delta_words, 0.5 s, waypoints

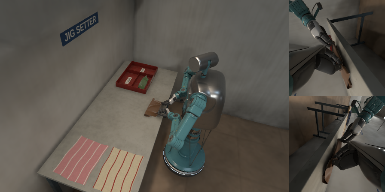R 265 1257 1344, -82 52 26, -35 -9 -93, 0, tips 17 47 121, 21 59 126, 4 56 124. L 216 1258 1197, -81 52 26, -25 9 -96, 0, tips 15 -45 122, 22 -56 125, 4 -53 124. Base. Camera 1292, 4 66 75, 100 -6 0

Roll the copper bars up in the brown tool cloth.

R down 4 tipleft 1t501511495i499487495m500496498 L down 3 tipleft 1t502486494i498513495m500504498 B500500500
